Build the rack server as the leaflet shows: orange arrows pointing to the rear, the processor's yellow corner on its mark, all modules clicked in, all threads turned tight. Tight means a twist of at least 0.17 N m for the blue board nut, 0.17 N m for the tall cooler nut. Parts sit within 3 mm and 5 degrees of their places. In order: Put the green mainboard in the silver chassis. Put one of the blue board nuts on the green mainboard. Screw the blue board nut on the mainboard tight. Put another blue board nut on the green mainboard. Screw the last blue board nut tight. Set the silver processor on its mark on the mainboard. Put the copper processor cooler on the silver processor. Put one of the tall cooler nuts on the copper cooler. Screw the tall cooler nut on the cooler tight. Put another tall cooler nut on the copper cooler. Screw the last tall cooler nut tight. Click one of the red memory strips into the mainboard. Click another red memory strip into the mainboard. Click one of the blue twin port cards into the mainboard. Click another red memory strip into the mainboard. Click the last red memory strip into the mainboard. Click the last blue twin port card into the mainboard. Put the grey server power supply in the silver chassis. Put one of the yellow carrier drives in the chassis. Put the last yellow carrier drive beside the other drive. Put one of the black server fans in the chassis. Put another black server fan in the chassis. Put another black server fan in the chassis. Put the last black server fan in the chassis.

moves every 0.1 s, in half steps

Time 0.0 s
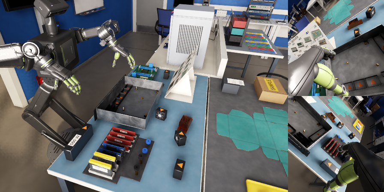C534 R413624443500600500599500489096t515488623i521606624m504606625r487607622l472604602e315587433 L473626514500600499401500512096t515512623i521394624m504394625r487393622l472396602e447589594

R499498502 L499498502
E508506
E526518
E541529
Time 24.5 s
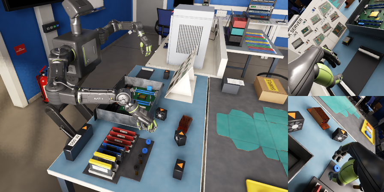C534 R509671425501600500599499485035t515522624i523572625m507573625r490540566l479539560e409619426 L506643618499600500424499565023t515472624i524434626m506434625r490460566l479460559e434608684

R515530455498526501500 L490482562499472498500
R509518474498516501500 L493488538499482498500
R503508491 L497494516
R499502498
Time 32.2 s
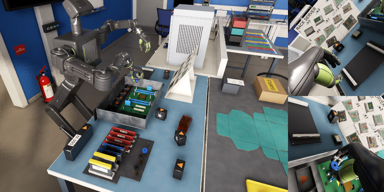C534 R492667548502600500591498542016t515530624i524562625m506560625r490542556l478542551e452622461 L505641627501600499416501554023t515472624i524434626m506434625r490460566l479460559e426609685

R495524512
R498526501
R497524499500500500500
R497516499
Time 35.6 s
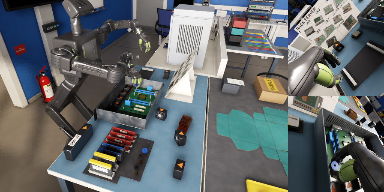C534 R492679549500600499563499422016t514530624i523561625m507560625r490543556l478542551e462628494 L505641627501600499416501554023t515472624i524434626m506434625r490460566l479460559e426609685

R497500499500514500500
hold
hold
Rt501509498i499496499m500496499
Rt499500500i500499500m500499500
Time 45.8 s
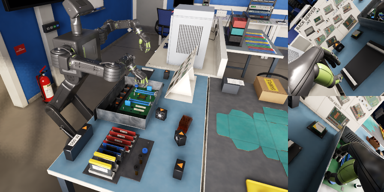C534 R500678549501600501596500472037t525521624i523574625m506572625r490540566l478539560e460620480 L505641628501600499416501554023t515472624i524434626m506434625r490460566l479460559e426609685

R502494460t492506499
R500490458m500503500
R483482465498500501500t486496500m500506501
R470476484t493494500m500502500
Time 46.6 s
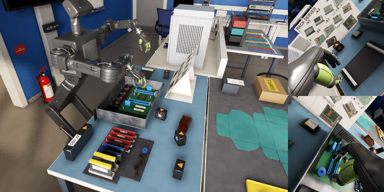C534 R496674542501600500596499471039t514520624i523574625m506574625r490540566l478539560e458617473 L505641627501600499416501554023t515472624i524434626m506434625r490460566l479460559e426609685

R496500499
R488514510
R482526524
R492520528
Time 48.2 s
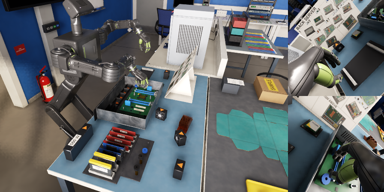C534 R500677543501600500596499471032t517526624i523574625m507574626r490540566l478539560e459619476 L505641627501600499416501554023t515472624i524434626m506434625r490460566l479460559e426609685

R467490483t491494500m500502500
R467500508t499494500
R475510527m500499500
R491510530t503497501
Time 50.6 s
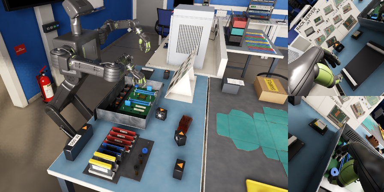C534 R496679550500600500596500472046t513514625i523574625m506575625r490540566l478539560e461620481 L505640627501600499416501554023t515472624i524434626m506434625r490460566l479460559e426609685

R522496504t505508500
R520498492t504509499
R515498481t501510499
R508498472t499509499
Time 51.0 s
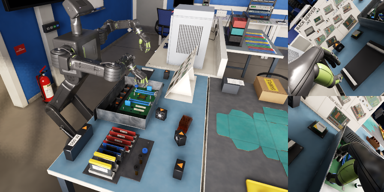C534 R500679549500600500596500472040t522518625i523574625m506573625r490540566l478539560e461620481 L505641628501600499416501554023t515472624i524434626m506434625r490460566l479460559e426609685

R502496466t495508499
R503494461t492506499
R500490458
R484482463t484499500m500506501
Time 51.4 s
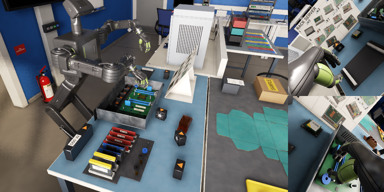C534 R500677543501600500596499471031t519527623i523574625m506574625r490540566l478539560e459619476 L505641627501600499416501554023t515472624i524434626m506434625r490460566l479460559e426609685

R471476480t487495500m500503500
R477480495t496494501m500501500e499486498
R490492501t502495501m500499500e501492504 Le496498499
Rt504496501e502498506
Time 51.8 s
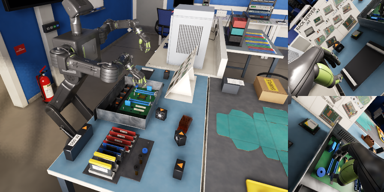C534 R496674542501600500596499471038t513521624i523574625m506575625r490540566l478539560e458617473 L505641627501600499416501554023t515472624i524434626m506434625r490460566l479460559e425608685

hold
hold
hold
R492500502502488499500t501503500i500499500m500499500
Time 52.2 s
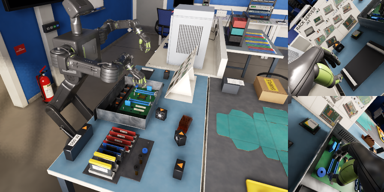C534 R496674542501600500596499472039t515520624i523574625m506574625r490540566l478539560e458617473 L505641627501600499416501554023t515472624i524434626m506434625r490460566l479460559e426609685

R490504507503474497500t501509499i500496500m500496499r500501499l501500499
R487508512503458495500t500503500i500499500m500499500r500501500l501500500
R483512518505446494500t500508498i500496499m500496499r500500499l501500498e485500465
R481512521507440496500t500497500i500499500m500499500r500500501l500500501e481500460
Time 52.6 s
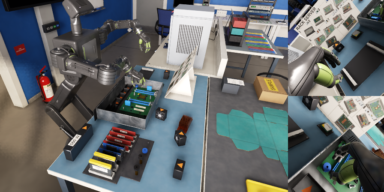C534 R493677546503600503600496506029t515527623i523571625m506571625r490540565l479539559e456618468 L505641627501600499416501554023t515472624i524434626m506434625r490460566l479460559e426609685

R483512520509440495500e479502460
R486508515507452496500t500495501i500501501m500501501l500500501
R490506509506468498500
R493502504502484499500
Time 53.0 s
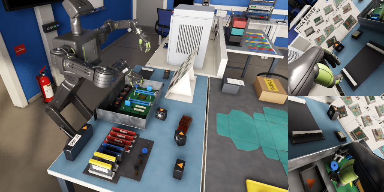C534 R491679549503600509593493537034t515522624i523571626m506572625r490540566l479539560e452618461 L505641627501600499416501554023t515472624i524434626m506434625r490460566l479460559e426609685

hold
hold
R499498498502500499500
hold
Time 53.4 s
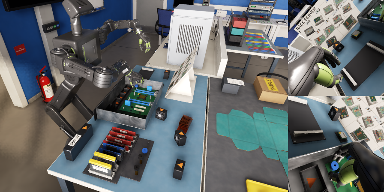C534 R491679549504600509592493538034t515522624i523571626m506572625r490540566l479539560e452618460 L505641627501600499416501554023t515472624i524434626m506434625r490460566l479460559e426609685

hold
Rt500505500i500494500m500495500
hold
Ri500494500m500495500
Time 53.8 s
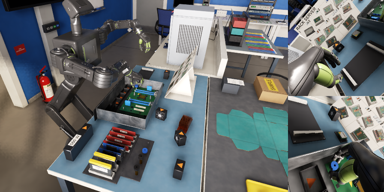C534 R491679549504599509592493538026t515526624i523566626m506567625r490540566l479539560e452618460 L505641627501600499416501554023t515472624i524434626m506434625r490460566l479460559e426609685

Rt500504500i500494500m500495500
Rt500503500i500494500m500495500
Rt500503500i500494500m500495500
Rt500499500i500498499m500495500
Rt500501500i500496499m500499500
R496498499t501512497i499491497m500495497r500500499l500500499
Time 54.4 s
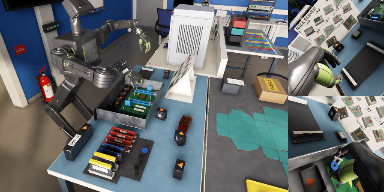C534 R491679549504599509592493538019t515527625i524562626m506562626r490540566l479539560e452618460 L505641627501600499416501554023t515472624i524434626m506434625r490460566l479460559e426609685

Rt502524492i498486496m500490495r500500497l500500497
Rt503531487i497482493m499486492
Rt504530488m499486493r500500497l501500497
Rt504526490m499487494r500500497l501501498
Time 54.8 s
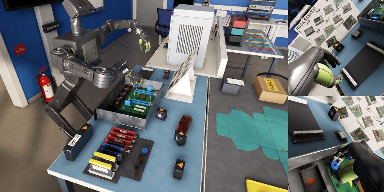C534 R491679549504599509592493538015t514531624i525561626m506561625r490540563l479539556e452618460 L505641627501600499416501554023t515472624i524434626m506434625r490460566l479460559e426609685

R497496499500506500500t503520493i497486495m500490496l501501498
R497496499501514502500t504523492i496484495m500489496r500500497l500500498
R496498499501532504500t504522493i496485495m500490496r500500497l500500498
R496498499501548504500t504521493i497486495l500500498e518514538
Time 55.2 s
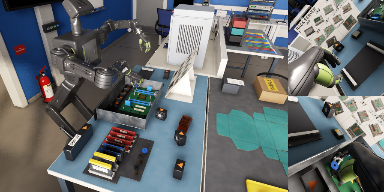C534 R491679549503600509598495521016t514531624i524561626m507561625r490540559l479540554e453620463 L505641627501600499416501554023t515472624i524434626m506434625r490460566l479460559e425609685

R496498499499558504500t505522492i497485494m499489495r500501497l500501498
R496498499500564506500t506525490i497483493m499487494l500501498
R496498499502568506500t506528489i496482493m499486493e523516562
R496498499502568506500t506530488m499485493r499501499l500501499
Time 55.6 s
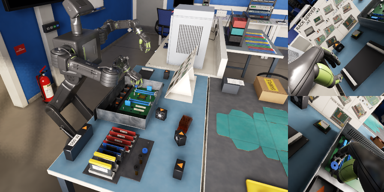C534 R491679549504600509596499474015t514531624i524561626m507561625r491541557l479541552e458623473 L505641627501600499416501554023t515472624i524434626m506434625r490460566l479460559e425609685

R494496502502566506500l500501499
R494496502502564506500m499486494r499501499
R494498502501550504500
R494498500499534504500
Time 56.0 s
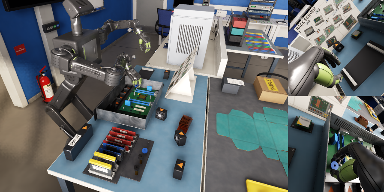C534 R491679549504600508578502437015t513531624i523561626m507561625r490542556l478542551e460628484 L505641627501600499416501554023t515472624i524434626m506434625r490460566l479460559e426609685

Rt508530488r500501500
R494498500501506502500
hold
hold
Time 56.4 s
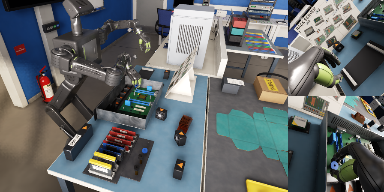C534 R491679549504600508575503433016t513531624i524561626m507561625r490543556l478542551e460629486 L505641627501600499416501554023t515472624i524434626m506434625r490460566l479460559e426609685

Rt507523492i498486495m499488495
Rt502508498i499495499m499496499
Rt500499500i500501500m500501500
Rt500497500i499503500m500503500
R496498499t500495500i499505500m500504500
Rt501490500i499510499m500509499r500499502l501498502
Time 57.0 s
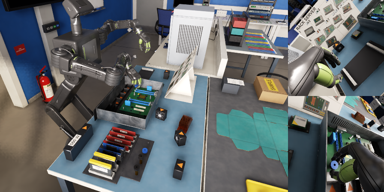C534 R491679549503600508575503434024t513527624i523566626m507566626r490543556l478542551e460629486 L505641627501600499416501554023t515472624i524434626m506434625r490460566l479460559e425609685

Rt501494500i500510498m499509499r500498506l500499502
Ri500505499m499505500r500499504l501498506
Rt501500500i501500500r500499503l500499503
Rm500498500r500500502
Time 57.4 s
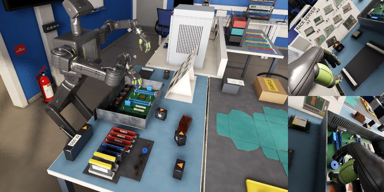C534 R491679549503600508575503433036t514522624i524573625m506573625r490541561l478540556e460629486 L505641627501600499416501554023t515472624i524434626m506434625r490460566l479460559e426609685

Ri500498500l501499503
R497498499500494500500r500500502l501499503
R497498499499486498500r500500502e502486493
R499498498499464496500r500500502l500500502
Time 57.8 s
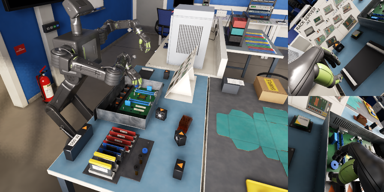C534 R491679549503600508580502440034t515522624i524571625m506571625r490541564l479539558e460628485 L505641627501600499416501554023t515472624i524434626m506434625r490460566l479460559e426609685

R499498498496440495500r500500502
R499498498496424495500
R497498499498416494500r500499501e482468430
R497498497500412494500
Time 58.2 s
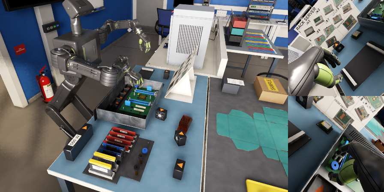C534 R491679549503600507600498494034t515522624i524571625m506571625r490540565l479539560e458623473 L505641627501600499416501554023t515472624i524434626m506434625r490460566l479460559e426609685

R497496499500416492500
R497496499502434493500
R499498498503456495500e484484467
R499498498501478497500
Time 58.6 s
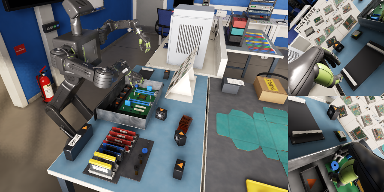C534 R491679549504600509593493537034t515522624i524571625m506571625r490540566l479539560e453619461 L505641627501600499416501554023t515472624i524434626m506434625r490460566l479460559e426609685

hold
hold
hold
Rt500505500i500495500m500496500
hold
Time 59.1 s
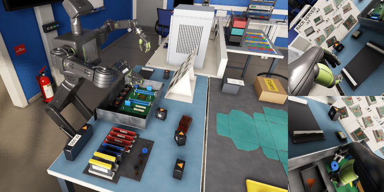C534 R491679549504600509592493537033t515523624i524570625m506570625r490540566l479539560e452618461 L505641627501600499416501554023t515472624i524434626m506434625r490460566l479460559e426609685

Ri500495500m500496500
Rt500504500i500495500m500496500
Rt500504500i500495500m500496500
Rt500504500i500495500m500496500
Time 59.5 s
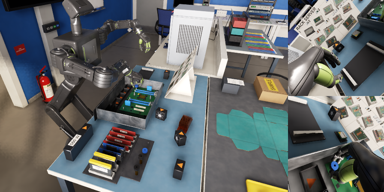C534 R491679549504600509593493537021t515528624i524564626m506565625r490540566l479539560e452618461 L505641627501600499416501554023t515472624i524434626m506434625r490460566l479460559e426609685

Rt500504500i500499500m500496500
Rt500499500m500495500
Rt501506498i499496499m500498499
Rt502517495i499490497m500494497r500501498l500501498
Rt502523492i498487496m499491495r500500497l501500497
hold
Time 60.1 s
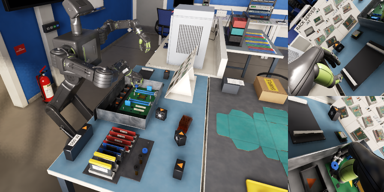C534 R491679549504600509593493537016t515531624i524562625m506562625r490540563l479539557e452618461 L505641627501600499416501554023t515472624i524434626m506434625r490460566l479460559e426609685

Rm500491496r500500497l501501497
R497496499500504500500i498488496r500500497l501500497
R497496499501514502500t503521493m500490496
R497498499501532504500r500500497l500500498
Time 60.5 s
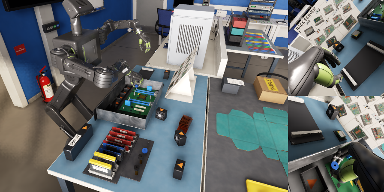C534 R491679549503600509595494530015t514531624i524561625m506562625r490540560l479539554e453619461 L505641627501600499416501554023t515472624i524434626m506434625r490460566l479460559e426609685

R497498499501548504500
R497498499501560504500t505524491i497487495m499489495r500501497l500501498
R497498499502566506500t507527489i497485494m499487494l500501498e524516555
R497498499502566506500t510529488i497484494m499486493
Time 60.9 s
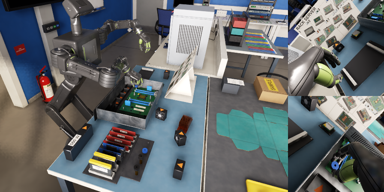C534 R491679549503600509599498486014t509532623i525560625m505562625r490541557l479540552e457623470 L505641627501600499416501554023t515472624i524434626m506434625r490460566l479460559e426609685

R497496497500566506500r500501499l500501499
R495496497500566506500t512528489
R496498499499564504500t513528488r499501499l500501499e513520563
R496496501501550504500
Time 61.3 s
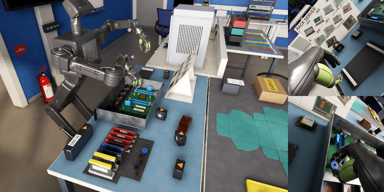C534 R491679549503600508582502442011t508534623i526561625m505560623r490542556l478542551e460628483 L505641627501600499416501554023t515472624i524434626m506434625r490460566l479460559e426609685

R498496501501532502500t515527489i495484494m501489496r499501499
R498496501501516502500t516526489i494483493r500502499
hold
Rt517527489i495482493m500488495r500501500
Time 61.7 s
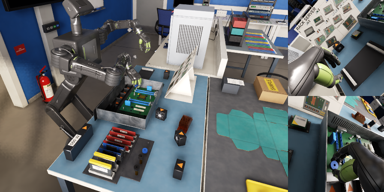C534 R491679549503600508575503434012t508534623i524562626m506560624r490543556l478542551e460629486 L505641627501600499416501554023t515472624i524434626m506434625r490460566l479460559e426609685

hold
Rt514521492i497486495m500491496
Rt505507499i499495499m500497499
Rt499499500i499501500m500501500
Rt500497500i499503500m500503500
Rt500495500i499505500m500505500
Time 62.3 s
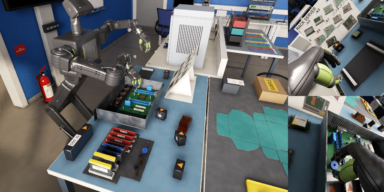C534 R491679549503600508575503434018t507531623i524565626m506563624r490543556l478542551e460629486 L505641627501600499416501554023t515472624i524434626m506434625r490460566l479460559e426609685

Rt505488500i499509499m500511500r500498503l500498504
Rt506490501i499509499m500512501r500499503l500499503
Rt506494501i500505500r500498506l501498506
Ri500501500m500501501r500499503l501499504
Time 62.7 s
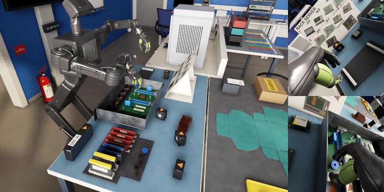C534 R491679549503600508575503434038t513521624i524573625m506575625r490541561l478540555e460629487 L505641627501600499416501554023t515472624i524434626m506434625r490460566l479460559e426609685

Rm500497500r500500502l500500503
Ri500499500r500500502l500500502
Rt501500500i500499500
Rr500500502l501499502
Rr500500502
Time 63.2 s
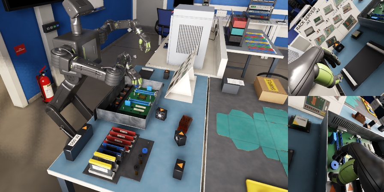C534 R491679549503600508575503434035t515521624i524572625m506572625r490541564l479539559e460629486 L505641627501600499416501554023t515472624i524434626m506434625r490460566l479460559e426609685

R497498499498500501500r500500502
R497496499494500502500
R498492501492500500500r500499501
R500484500490500501500r500499501
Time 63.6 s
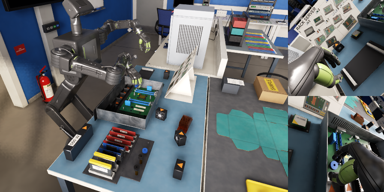C534 R491678549502600503575501434035t515521624i524572625m506572625r490541565l479539559e461629488 L505641627501600499416501554023t515472624i524434626m506434625r490460566l479460559e426609685

R499470498492500502500e509472514
R501458489494500502500e509456501
R502454466496498501500e504446474
R503458442500496500500e497442449
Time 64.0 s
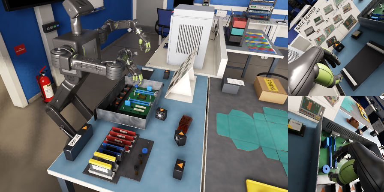C534 R492670544500600499576499435035t515521624i524572625m506572625r490540566l479539559e462620487 L505641627501600499416501554023t515472624i524434626m506434625r490460566l479460559e426609685

R506470419500492500500e486428423
R509480401500490500500e473434408
R510486392500492500500e461454403
R510490390500492500500 Le498502501
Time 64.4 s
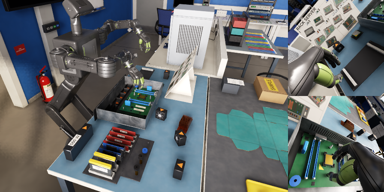C534 R494667523501600499580499439035t515521624i524572625m506572625r490540566l479539559e456607468 L505641627501600499416501554023t515472624i524434626m506434625r490460566l479460559e426609685

R508492391500490500500
R510486390500490500500
R508492391500492500500
R510488390500492500500e428510424
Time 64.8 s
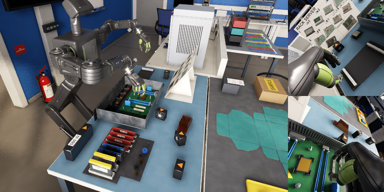C534 R497664499501600500584499445035t515521624i524572625m506572625r490540566l479539559e442605447 L505641627501600499416501554023t515472624i524434626m506434625r490460566l479460559e425609685

R510490390500490500500e424504431
R510490390500490500500
R510490390500490500500
R510488390499492498500
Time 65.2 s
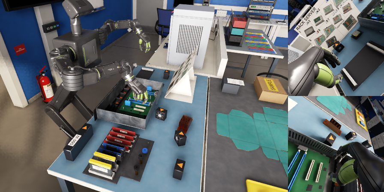C534 R500662476500600500588500452035t515521624i524572625m506572625r490540566l479539559e426606434 L505641627501600499416501554023t515472624i524434626m506434625r490460566l479460559e426609685

R508490391499492498500
R508492391500490500500e439500471
R508494391500490500500e447496479
R508498391500492500500
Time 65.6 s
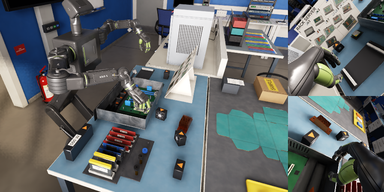C534 R502661452500600500591500458035t515521624i524572625m506572625r490540566l479539559e412606427 L505641627501600499416501554023t515472624i524434626m506434625r490460566l479460559e425609685

R508508393498492501500
R509514395499490498500
R509526395499490498500
R509530395499492498500
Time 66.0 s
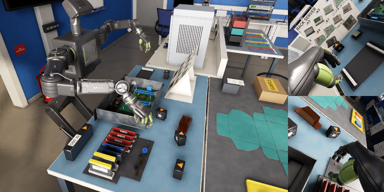C534 R505666429501600500593499464035t515521624i524572625m506572625r490540566l479539559e406609425 L505641627501600499416501554023t515472624i524434626m506434625r490460566l479460559e426609685

R508532397498492501500e504512499
R509530401498492501500e514510504
R509530414499492498500e516514505
R505532427499494498500
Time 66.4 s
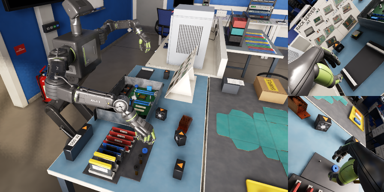C534 R507673408501600500595499470035t515521624i524572625m506572625r490540566l479539559e409612426 L505641627501600499416501554023t515472624i524434626m506434625r490460566l479460559e426609685

R502524451497496499500
R500512475
R500506492
R497500499500500500500
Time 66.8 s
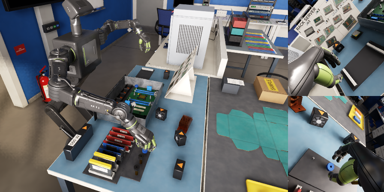C534 R508676403501600499596499471035t515521624i524572625m506572625r490540566l479539559e411614427 L505641627501600499416501554023t515472624i524434626m506434625r490460566l479460559e426610685

R498498501
hold
hold
R498502501
R498506501
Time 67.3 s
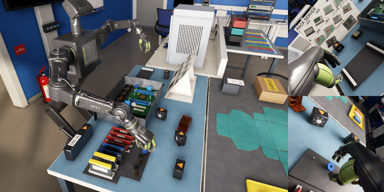C534 R507677403501600500596499471035t515521624i524572625m506572625r490540566l479539559e411615427 L505641627501600499416501554023t515472624i524434626m506434625r490460566l479460559e426610685

R500510500
R500514500
R500518500500498500500
R498518501
